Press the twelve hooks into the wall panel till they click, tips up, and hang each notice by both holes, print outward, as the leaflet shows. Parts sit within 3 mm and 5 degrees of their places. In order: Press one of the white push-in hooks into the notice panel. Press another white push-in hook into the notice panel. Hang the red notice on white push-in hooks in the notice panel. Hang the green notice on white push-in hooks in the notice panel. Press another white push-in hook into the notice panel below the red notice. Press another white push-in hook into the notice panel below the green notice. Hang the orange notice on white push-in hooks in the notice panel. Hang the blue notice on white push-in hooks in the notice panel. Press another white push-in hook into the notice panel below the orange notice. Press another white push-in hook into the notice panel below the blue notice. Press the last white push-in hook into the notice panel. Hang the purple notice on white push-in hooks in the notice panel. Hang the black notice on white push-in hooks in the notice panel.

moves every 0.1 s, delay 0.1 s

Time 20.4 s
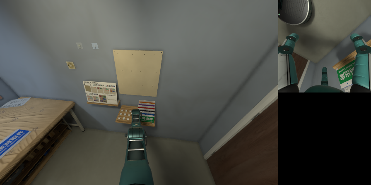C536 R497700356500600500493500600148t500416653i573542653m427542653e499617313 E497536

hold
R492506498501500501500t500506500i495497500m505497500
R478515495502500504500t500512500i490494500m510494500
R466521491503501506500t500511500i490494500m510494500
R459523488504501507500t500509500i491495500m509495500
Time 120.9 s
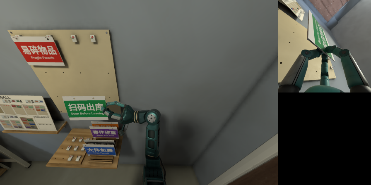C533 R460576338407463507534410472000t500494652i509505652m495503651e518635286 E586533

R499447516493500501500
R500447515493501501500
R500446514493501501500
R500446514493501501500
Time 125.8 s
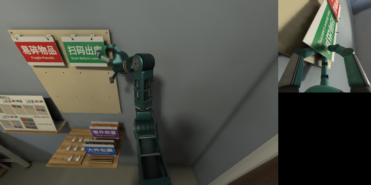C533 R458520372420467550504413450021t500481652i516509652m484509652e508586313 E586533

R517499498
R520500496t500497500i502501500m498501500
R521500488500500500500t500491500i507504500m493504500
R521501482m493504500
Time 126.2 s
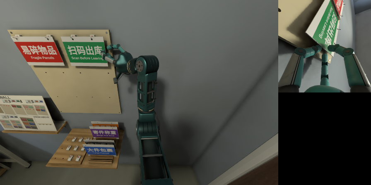C533 R464520372421466552503414449021t500481652i516509652m484509652e512588313 E586533

R516507484497501503500
R510513490495502507500
R506517494494503509500
R504518496493503509500
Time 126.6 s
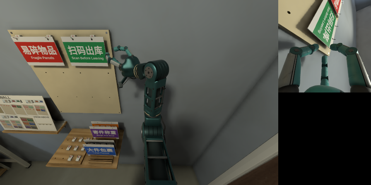C533 R472522366423465554505413451037t500473652i523513652m477513652e517593312 E586533

R503518496492503509500
R503518496492503509500
R503519497493503509500
R503519497493503509500
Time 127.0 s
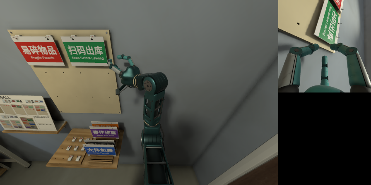C533 R474531364432462563516409462038t500473652i523513652m476514652e516602309 E586533

R502519496492503510500
R502519496492503510500
R502519496493503509500
R503518496493503509500
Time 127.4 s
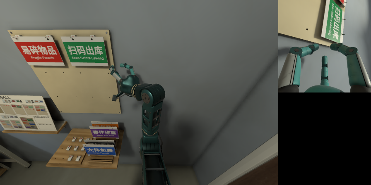C533 R476540362442460571528408472038t500473652i523513652m476514652e515611305 E586533

R503518496492504509500
R503519496492504509500
R502519496492503509500
R502518495492503510500
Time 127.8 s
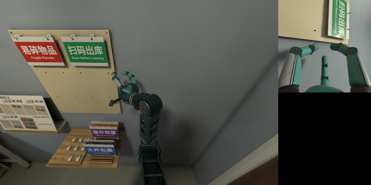C533 R477548361451462578539410481038t500473652i523513652m476514652e513619300 E586533

R503518495493503509500
R503518495493503509500
R503516496493503508500
R502512497495503506500
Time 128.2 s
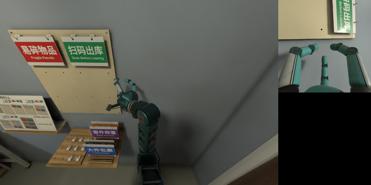C533 R479556359460465585551415489038t500473652i523513652m476514652e512626295 E586533

R501507498497501503500
R500502499499500501500
hold
hold
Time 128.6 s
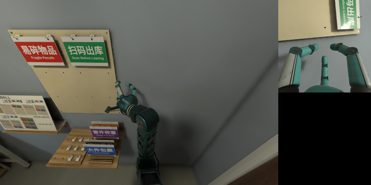C533 R479560358464467588556417492038t500473652i523513652m476514652e511628292 E586533

hold
B495500500
B486500500
B476500499
B466500499
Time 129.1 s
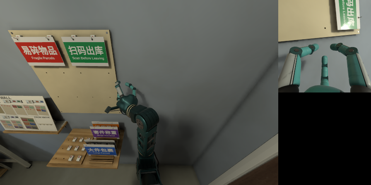C533 R479560358464467587556418492038t500473652i523513652m476514652e510628292 E586533

B458500499
B450500500
B444500499
B439500499
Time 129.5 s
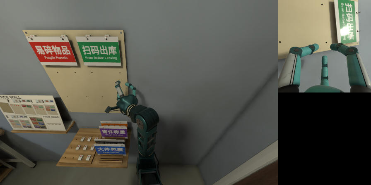C533 R479560358464467587556417492038t500473652i523513652m476514652e508628292 E586533

B436500499
B433500499
B432500499
B433500499
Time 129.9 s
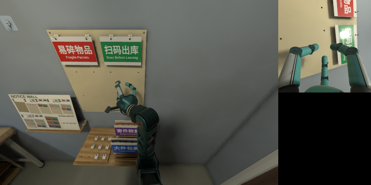C533 R479560358464467587556417492038t500473652i523513652m476514652e511628292 E586533

B436500499
B440500499
B445500499
B451500499
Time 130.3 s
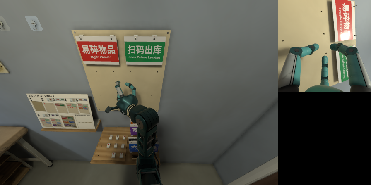C533 R479560358464467587556417492038t500473652i523513652m476514652e511628292 E586533

B459500499
B468500499
B477500499
B487500500
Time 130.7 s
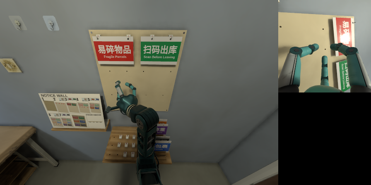C533 R480560358464467587555417492038t500473652i523513652m476514652e512628292 E586533

hold
hold
R502506501497502503500 B500500500
R499513501493504505500
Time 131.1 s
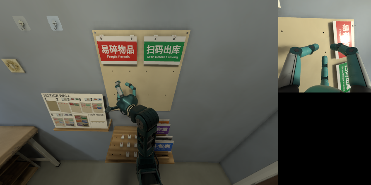C533 R479560358464467587556417492038t500473652i523513652m476514652e511628292 E586533

R497518500490505506500
R497520500488506508500
R500522501487507509500
R500523501487508509500
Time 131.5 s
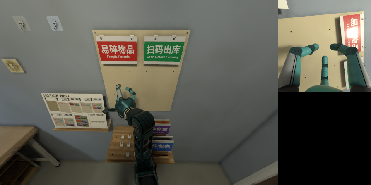C533 R479567359474477594563422499038t500473652i523513652m476514652e508631290 E586533

R499523500487508508500
R498523500487507508500
R498523500487507508500
R499523500487508509500
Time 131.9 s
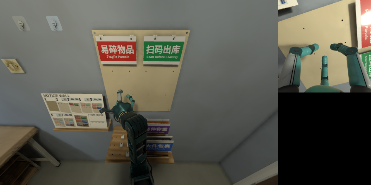C533 R479578359487494599573431506038t500473652i523513652m476514652e503633287 E586533

R498523499488508509500
R498523499488507508500
R498523499487507508500
R498523498487508508500
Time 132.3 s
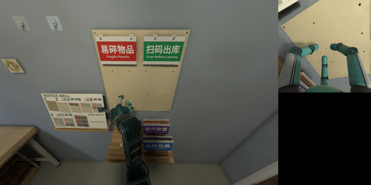C533 R479589359498512599582443509038t500473652i523513652m476514652e500635284 E586533

R497523498487508508500
R497523498488508508500
R498523498488508508500
R498523498487508508500
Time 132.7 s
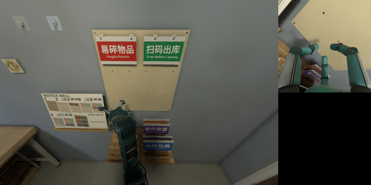C533 R478600358507531595589455508038t500473652i523513652m476514652e497635282 E586533

R497523498487508508500
R497523497488509508500
R497523497488509508500
R497523497488508508500
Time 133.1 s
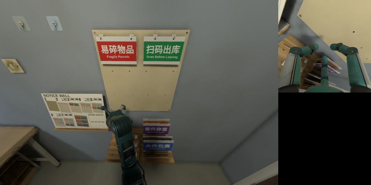C533 R477609357513548587594466505038t500473652i523513652m476514652e496635282 E586533

R497522497488508508500
R497523496487509508500
R496523496487509508500
R496523496488508508500
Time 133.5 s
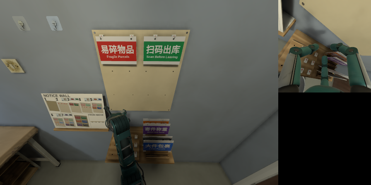C533 R476620356517565574597478497038t500473652i523513652m476514652e495635281 E586533

R496522496488508507500
R497523496488509507500
R497523496488509508500
R497523496488509508500
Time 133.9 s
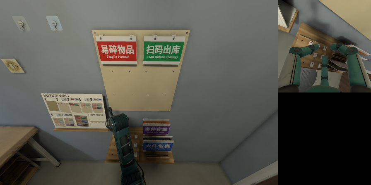C533 R474630353518579558598487487038t500473652i523513652m476514652e496636281 E586533

R497523495488509507500
R496524495488509507500
R496524495487509507500
R496524495488509507500
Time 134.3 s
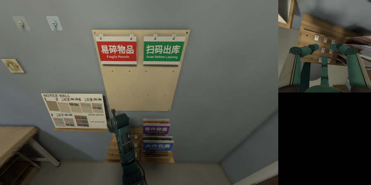C533 R472643351515592537596495474038t500473652i523513652m476514652e497636281 E586533

R496525495488509507500
R497526494488509507500
R497527494488509507500
R496528494489509507500
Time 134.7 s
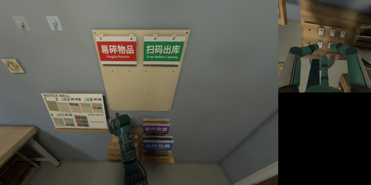C533 R471654348509598517592498461038t500473652i523513652m476514652e499637281 E586533

R497529495490508506500
R498530496492506505500
R499529498496503503500
R500524499
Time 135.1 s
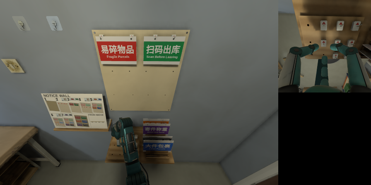C533 R469665345502600502587499451038t500473652i523513652m476514652e501639279 E586533

R500513499
hold
R500500500
hold
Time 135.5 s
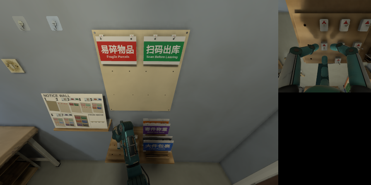C533 R469673345500600500586500450038t500473652i523513652m476514652e502640277 E586533

R500501500
R499505501
R499511502500501501500
R500512502
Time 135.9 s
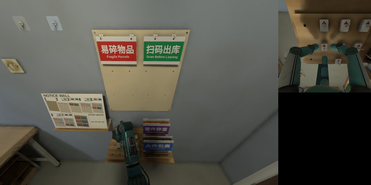C533 R469674345500600500586500450038t500473652i523513652m476514652e502640277 E586533

R500509501500500500500
R500506500
hold
hold
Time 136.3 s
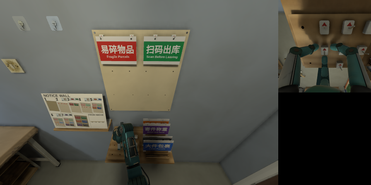C533 R468679345500600500586500449038t500473652i523513652m476514652e502641276 E586533

Rt500503500i498499500m502499500
Rt500505500i496498500m504498500
Rt500505500i496498500m504498500
Rt500505500i496497500m504497500
Rt500505500i496497500m504497500
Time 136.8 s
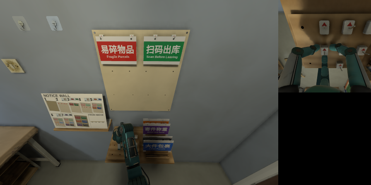C533 R469679345500600500586500449031t500477652i520512653m479512653e502641276 E586533

Rt500505500i496497500m501500500
Rt500501499i498499499m502499499
Rt500513494i484491491m517490491
Rt500523487i471484480m530483480
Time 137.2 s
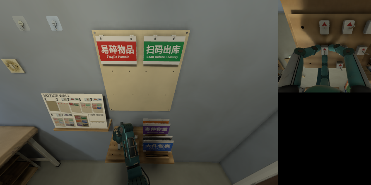C533 R469679345500600500586500449026t500479653i518510653m481511653e502641276 E586533

hold
R500499500m527484482
R500493500m526485483
R500485501
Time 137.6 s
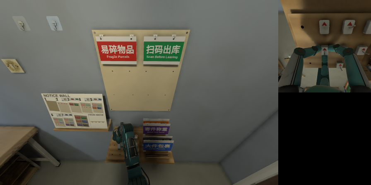C533 R469678345500600500586500449021t500481652i516509652m483510651e502641276 E586533

R500474501501500500500
R499464502503500500500
R498459506508500500500
R497459509512499500500
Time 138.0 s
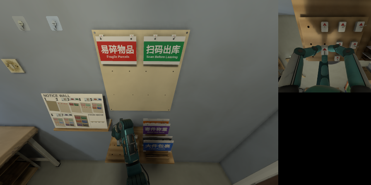C533 R468666346500600504586503449021t500481652i516509652m483510651e501639278 E586533

R497460509514499500500
R497461510514500500500
R497463510515500500500
R497464509515499500500
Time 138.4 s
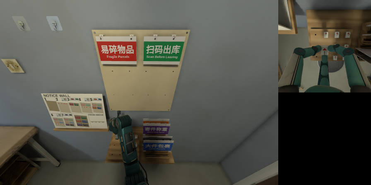C533 R467650351499597522586512451021t500481652i516509652m483510651e499637280 E586533

R497464508515499500500
R497464509515500500500
R497464508515500500500
R498464507516500500500
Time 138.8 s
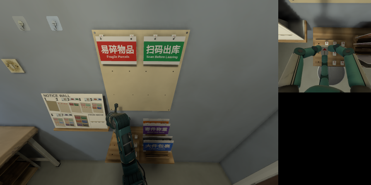C533 R466634355498590544587523456021t500481652i516509652m483510651e497636281 E586533

R498464507516500500500
R498464507515500500500
R497464506515500500500
R497464506516500500500
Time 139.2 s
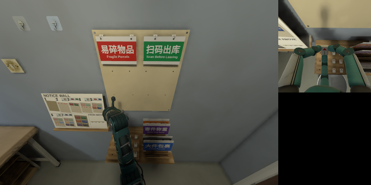C533 R465616359498575566587534464021t500481652i516509652m483510651e495635282 E586533

R498464505516500500500
R498463505515500500500
R498463505515500500500
R498463505516500500500
